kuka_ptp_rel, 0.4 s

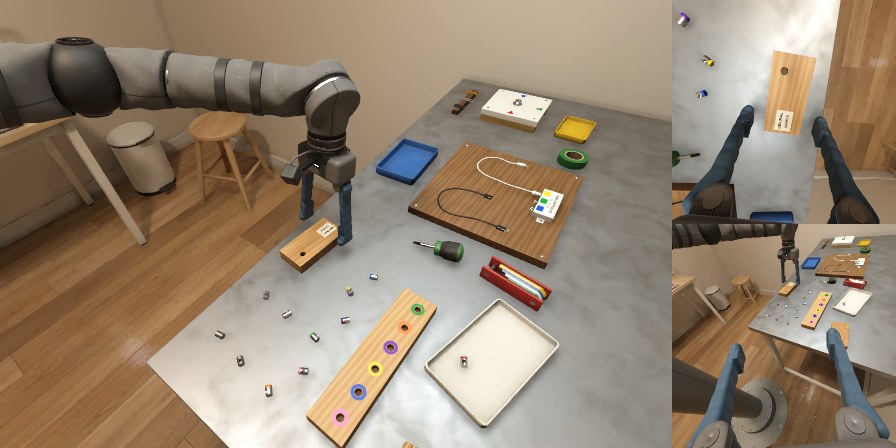R joints -10 42 31 142 -108 98 -56, 350 -223 1057, 37 80 -48, 90 -43 -3, 124. L joints 76 31 -84 53 -126 105 -166, 651 292 840, -11 -5 -99, -42 91 0, 90. Camera 514 -181 1319, 23 68 -70, 93 -36 -5

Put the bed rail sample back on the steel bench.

L: PTP_REL {A1 0.71, A2 14.49, A3 4.78, A4 31.41, A5 -6.23, A6 -2.05, A7 17.28}
